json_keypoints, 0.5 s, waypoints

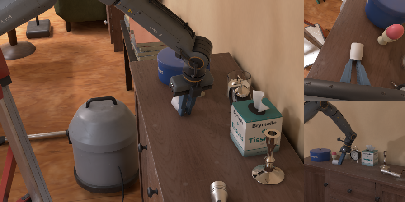R 500 498 20, -31 20 -93, 54 84 0, 15. Camera 1292 -695 903, -53 68 -51, 80 60 -4
{"arm": {"points": [536.8, 474.0, 131.5, 490.3, 483.0, 19.9, 509.2, 512.7, 19.9]}}

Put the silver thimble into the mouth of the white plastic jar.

{"arm": {"points": [536.7, 473.2, 131.4, 474.1, 458.6, 19.7, 525.4, 537.0, 20.1]}}
